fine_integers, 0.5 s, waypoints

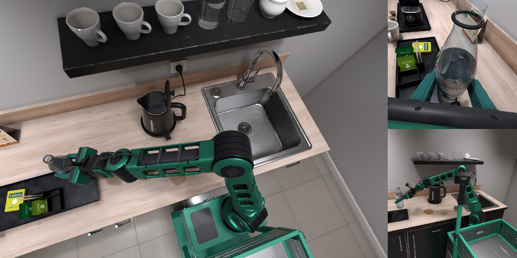R 660 615 137, 33 74 -58, 91 -41 0, 60. Camera 376 246 970, 32 -20 -92, -31 -95 10
66033,61488,13666,-20395,-13125,-10419,5962

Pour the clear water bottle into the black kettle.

70159,56542,17416,-21797,-8502,-12403,5399
